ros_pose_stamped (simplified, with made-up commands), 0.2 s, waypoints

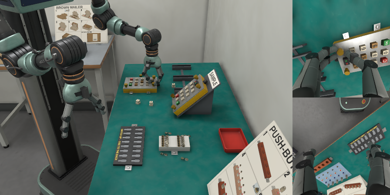R 476 -204 202, 0 0 -100, 0 100 0, 126, tips 0 -75 146, 12 74 147, -12 74 147. L 350 337 56, 0 0 -100, -96 -27 0, 18, tips 0 18 145, 12 -17 146, -12 -18 147. Base. Camera 1030 -571 679, -53 66 -54, 80 61 -4
right_pose: {position: {x: 0.4755, y: -0.2038, z: 0.2018}, orientation: {x: 0.000, y: -1.000, z: 0.000, w: 0.001}}
right_gripper: {position: 0.1261}
right_thumb: {thumb_x: 0.0000, thumb_y: -0.0749, thumb_z: 0.1456}
right_index: {index_x: 0.0115, index_y: 0.0736, index_z: 0.1467}
right_middle: {middle_x: -0.0115, middle_y: 0.0736, middle_z: 0.1467}
left_pose: {position: {x: 0.3498, y: 0.3374, z: 0.0556}, orientation: {x: 0.797, y: -0.604, z: 0.001, w: 0.001}}
left_gripper: {position: 0.0184}
left_thumb: {thumb_x: 0.0000, thumb_y: 0.0181, thumb_z: 0.1451}
left_index: {index_x: 0.0115, index_y: -0.0172, index_z: 0.1464}
left_middle: {middle_x: -0.0115, middle_y: -0.0175, middle_z: 0.1466}
base: {forward: 0.0000, left: 0.0000, turn_left: 0.000}

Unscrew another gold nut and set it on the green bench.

right_pose: {position: {x: 0.4754, y: -0.2035, z: 0.2019}, orientation: {x: 0.000, y: -1.000, z: 0.000, w: 0.001}}
left_pose: {position: {x: 0.3495, y: 0.3395, z: 0.0557}, orientation: {x: 0.448, y: -0.894, z: 0.002, w: -0.001}}
left_gripper: {position: 0.0175}
left_thumb: {thumb_x: 0.0000, thumb_y: 0.0170, thumb_z: 0.1460}
left_index: {index_x: 0.0115, index_y: -0.0158, index_z: 0.1463}
left_middle: {middle_x: -0.0115, middle_y: -0.0178, middle_z: 0.1465}
base: {forward: 0.0007, left: -0.0003, turn_left: -0.001}
